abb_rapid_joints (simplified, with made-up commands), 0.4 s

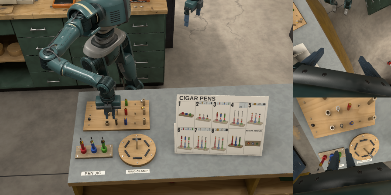R joints 95 78 -101 90 -89 85 -116, 428 -492 174, 0 -1 -100, 80 60 0, 20. L joints 120 32 -101 87 -65 97 -126, 479 149 375, 0 0 -100, 0 100 0, 110. Torso joints 490. Base. Camera 1190 -1234 1441, -40 54 -74, 81 58 -1
T_ROB_R: MoveAbsJ [95.4,78.5,-100.7,89.8,-89.4,84.7,-115.7], v10, fine, tool0;
T_ROB_R: g_MoveTo 20.0;
T_ROB_L: MoveAbsJ [120.2,32.1,-101.3,86.6,-64.9,96.7,-126.5], v10, fine, tool0;
T_ROB_L: g_MoveTo 110.0;
Set_torso [490.4];
Set_base [0.0,0.0,0.0];

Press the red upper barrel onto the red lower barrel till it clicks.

T_ROB_R: MoveAbsJ [94.9,76.3,-106.7,105.5,-92.2,78.4,-97.6], v300, fine, tool0;
T_ROB_L: MoveAbsJ [120.3,32.1,-101.4,86.6,-64.9,96.7,-126.5], v10, fine, tool0;
Set_base [-0.1,0.0,0.0];
